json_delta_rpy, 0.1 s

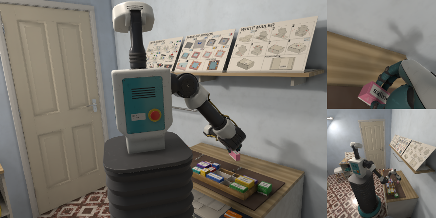R 329 -586 127, 0 -2 -100, -2 -100 2, 24, tips 16 27 124, 24 66 125, 7 66 125, -10 43 56, -22 42 51. Base. Camera -891 97 699, 96 -20 -21, -22 -97 -6

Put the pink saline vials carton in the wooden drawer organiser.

{"arm": {"position": {"x": 3.1, "y": 5.3, "z": -0.9}, "rotation": {"roll": -0.1, "pitch": 0.1, "yaw": 3.9}, "grip": 0.10}}
